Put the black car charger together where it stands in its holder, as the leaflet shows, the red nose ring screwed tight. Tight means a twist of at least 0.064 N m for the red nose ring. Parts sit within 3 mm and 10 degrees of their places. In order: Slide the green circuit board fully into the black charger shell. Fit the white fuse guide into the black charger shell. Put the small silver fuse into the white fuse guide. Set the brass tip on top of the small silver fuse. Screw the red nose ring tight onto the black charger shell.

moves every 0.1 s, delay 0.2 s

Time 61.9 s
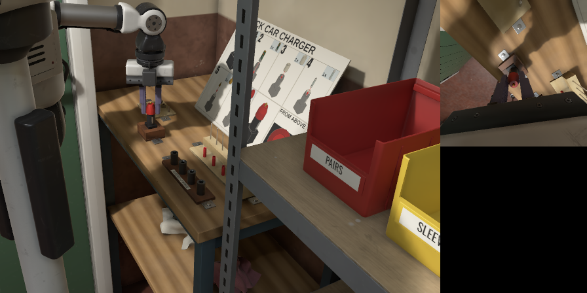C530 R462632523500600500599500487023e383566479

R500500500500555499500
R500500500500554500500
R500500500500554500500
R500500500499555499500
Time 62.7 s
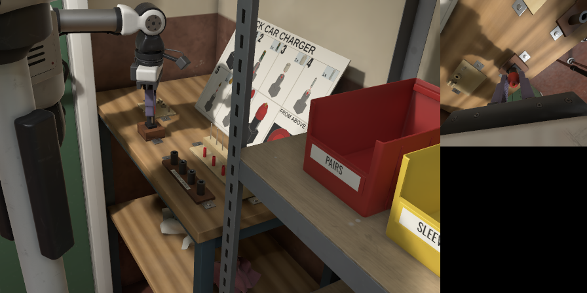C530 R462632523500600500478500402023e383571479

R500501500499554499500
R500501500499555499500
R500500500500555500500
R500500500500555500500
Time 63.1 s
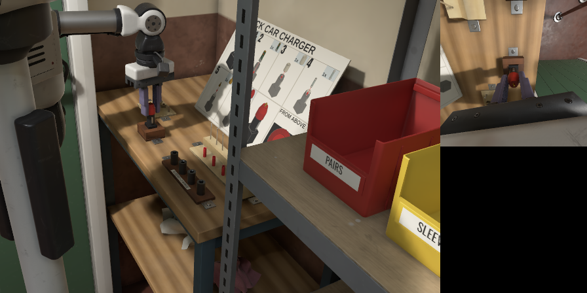C530 R462632523500600500414500450023e383573479

R500500500499555499500e499507500
R500500500499555499500
R500500500500551499500
R500500500500531500500
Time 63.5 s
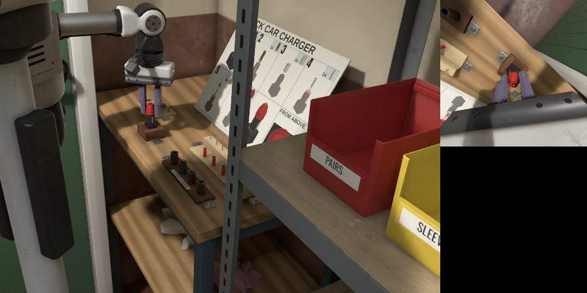C530 R462632523500600500405500530023e382575479

R500500500500511500500
hold
hold
R500500500500500500510
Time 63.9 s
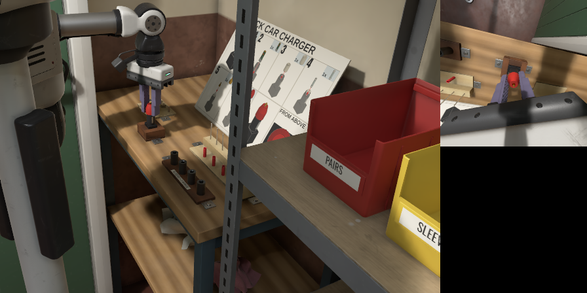C530 R462632523500600500417500556023e382575479

hold
hold
hold
hold
hold
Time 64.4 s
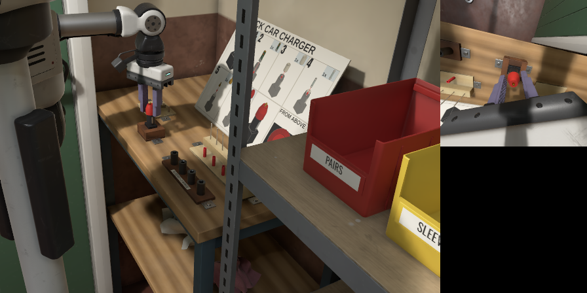C530 R462632523500600500417500556033e382575479

R500500500500496500500
R500500500500477500500
R500500500500456500500
R500500500500447501500
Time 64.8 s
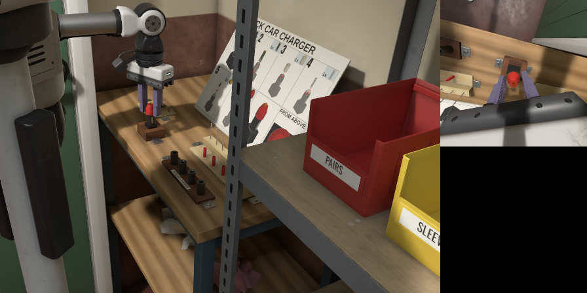C530 R462632523500600500410500543033e382575479

R501500500500445501500
R501500500501445500500e500500500
R500500500501446500500
R500500500500446501500
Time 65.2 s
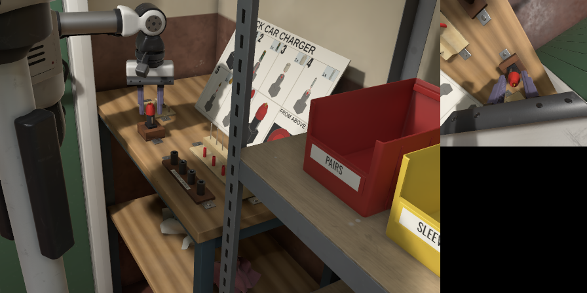C530 R462632523500600500407500463033e383574479

R500500500500445501500
R500500500501445500500
R500500500501445500500
R500500500500445500500
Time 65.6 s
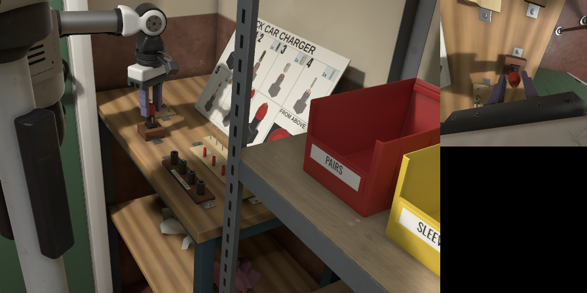C530 R462632523500600500464500407033e383572479

R500500500500445501500
R500500500500446501500
R501500500501446500500e501497500
R500500501501445500500
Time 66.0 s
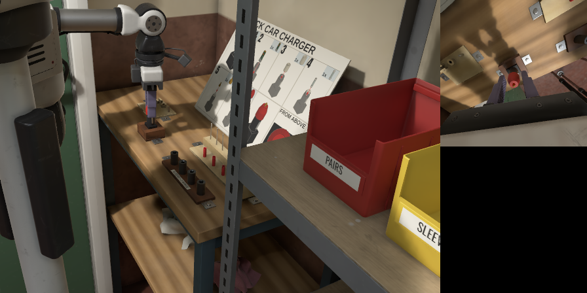C530 R462632523499600500545500411033e383569479

R500500501501445501500
R500500500500445501500
R500500500500446500500
R500500500501446500500
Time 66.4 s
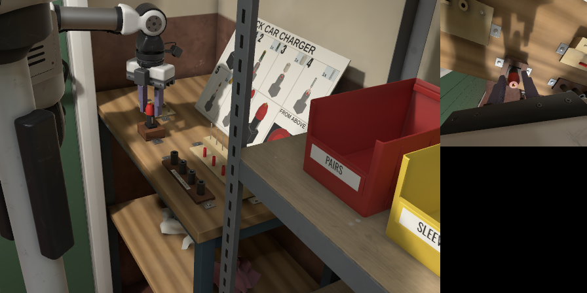C530 R462632523499600500596501473033e384567479

R499500500501445501500
R499500500500445501500e501496500
R500500500500449500500
R501500500500468500500
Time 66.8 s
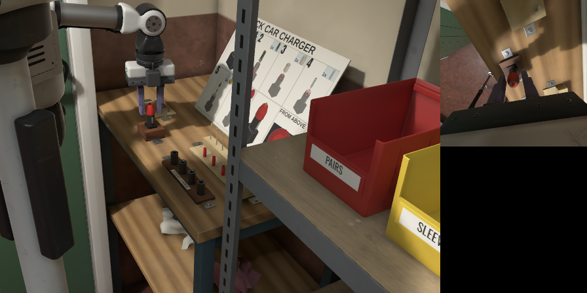C530 R462632523499600500585500553033e384564479

hold
hold
R499500500500500500484
hold
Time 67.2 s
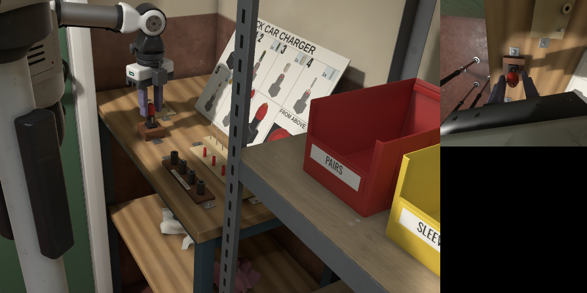C530 R462632523500600500567500574033e384563479

hold
hold
hold
hold
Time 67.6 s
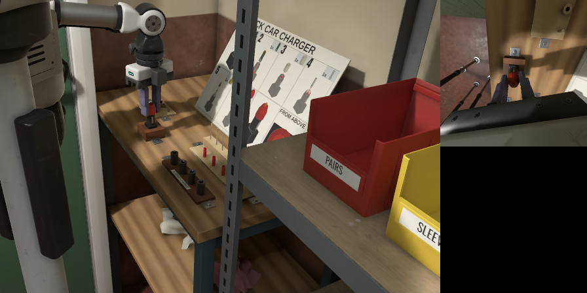C530 R462632523500600500567500575023e384563478

hold
hold
R501500500500522500500
R501500500500544500500
R501500500500551499500
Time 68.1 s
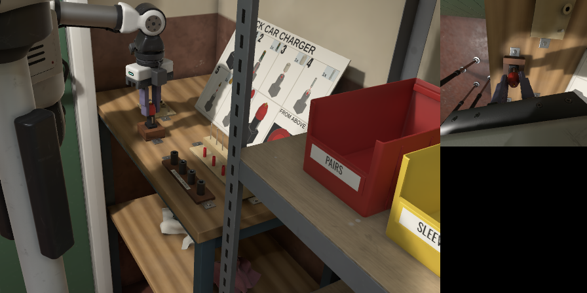C530 R462632523500600500570500572023e384563479

R501500500500552499500
R500500500500552499500
R500500500499552499500
R500500500499552499500
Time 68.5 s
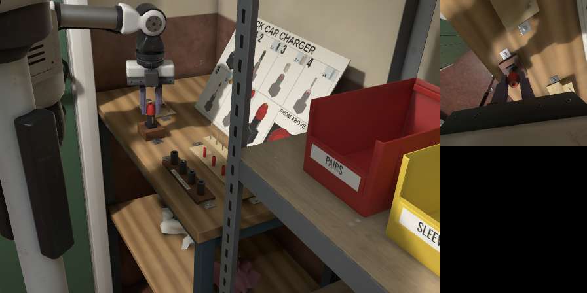C530 R462632523499600500600501502023e383566479

R501500500500552499500
R501500500500552500500
R500500500500552500500
R500500500499552499500e498509500
